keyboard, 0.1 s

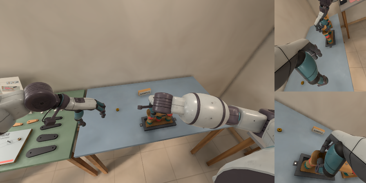R 96 586 417, 0 100 0, 6 0 100, 11, tips 24 35 133, 26 79 136, 9 55 80. L -233 500 309, 1 100 0, -81 0 -59, 79, tips 22 -8 153, 34 -107 155, 9 -108 155. Camera 1527, 0 70 72, 100 0 0

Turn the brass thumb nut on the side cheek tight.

R> r1 w1 q10 thumb 0 -1 0 index 0 1 0
